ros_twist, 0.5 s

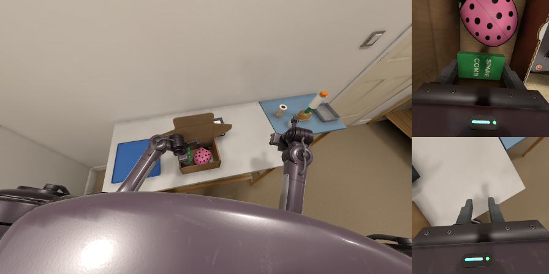R 501 -297 994, 38 -5 -92, -14 -99 0, 30. L 428 163 878, 18 -5 -98, -93 -33 -15, 83. Base. Camera 122 9 1605, 52 7 -85, 13 -99 0

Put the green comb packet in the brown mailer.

right_twist: {linear: {x: 0.001, y: 0.000, z: 0.000}, angular: {x: 0.00, y: 0.00, z: 0.00}}
right_gripper: {position: 0.030}
left_twist: {linear: {x: 0.002, y: -0.003, z: -0.137}, angular: {x: 0.09, y: 0.32, z: 0.00}}
left_gripper: {position: 0.081}
cmd_vel: {linear: {x: 0.000, y: 0.000}, angular: {z: 0.000}}
